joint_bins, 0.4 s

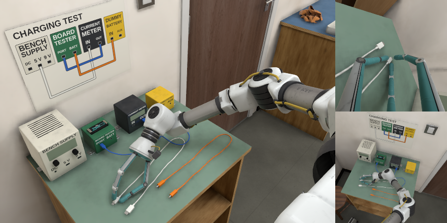R joints 68 29 -108 65 -24 54 127, 522 76 816, -26 81 -52, 75 51 43, 19, tips 0 -15 200, 14 8 200, -13 9 200. Torso joints 387. Camera 13 280 1593, 60 -49 -64, -64 -77 -1

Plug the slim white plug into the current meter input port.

128 128 128 128 128 128 128 14 128 130 127 126 128 127 129 127 127 128
